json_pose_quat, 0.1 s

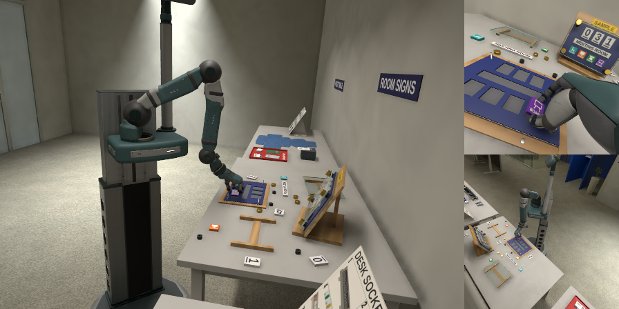R 210 406 33, -23 28 -93, 77 64 0, 19, tips 14 24 125, 15 71 126, 6 44 66. Base. Camera 1313 -355 606, -80 53 -28, 54 84 5
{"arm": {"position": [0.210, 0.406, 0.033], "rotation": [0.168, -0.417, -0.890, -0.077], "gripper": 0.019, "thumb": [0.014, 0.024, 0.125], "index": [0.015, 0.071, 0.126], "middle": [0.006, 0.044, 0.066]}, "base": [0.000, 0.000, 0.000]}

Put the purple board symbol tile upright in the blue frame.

{"arm": {"position": [0.210, 0.406, 0.028], "rotation": [0.167, -0.418, -0.889, -0.079], "gripper": 0.004, "thumb": [0.015, 0.030, 0.123], "index": [0.016, 0.064, 0.125]}}
